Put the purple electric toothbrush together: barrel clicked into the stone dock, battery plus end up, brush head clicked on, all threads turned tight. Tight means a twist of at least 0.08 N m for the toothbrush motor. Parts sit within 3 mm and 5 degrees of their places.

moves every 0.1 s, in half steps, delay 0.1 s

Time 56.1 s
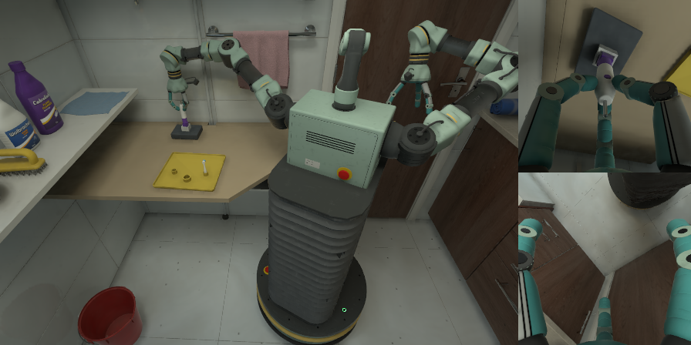C540 R638623487503596471470529591142t500418647i571541647m429541647e686581455 L403657562500600500567500426019t500518646i515491646m485492646e470589545

L502498496500626500500
L500498496500626500500
L500498496500626500500
L500498496500626500500e498498498
L500498498500620500500
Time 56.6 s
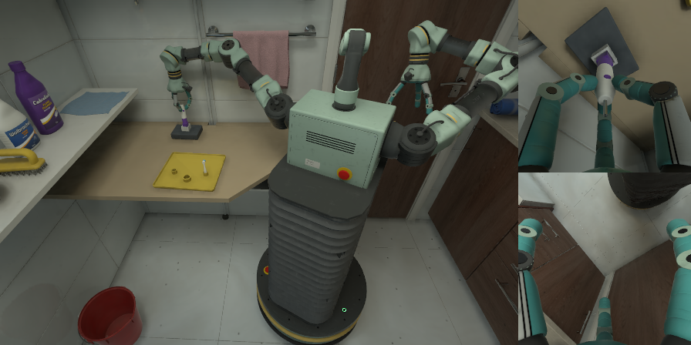C540 R638623487503596471470529591142t500418647i571541647m429541647e686581455 L403657562500600500465500406019t500518646i515491646m486492646e470590545

L502498498500600500500t500488494i485511491m516509491
L502498496500578500500t500489495i487510492m514507492
L502496496500562500500t500488494i486512491m517507491
L502496496500554500500t500486493i486515490m521507489
L500498496500536500500t500485493i486516490m523506488
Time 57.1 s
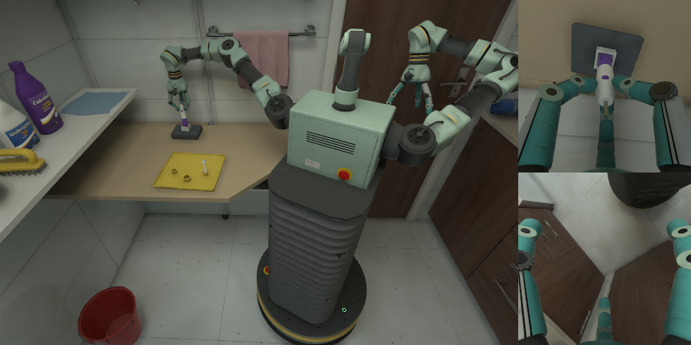C540 R638623487503596471470529591142t500418647i571541647m429541647e685581455 L403657562500600500416500446020t500518646i513489645m483494646e470589545

hold
L500496496502506500500i488517490m524504488
hold
Li489519490m525503488
hold
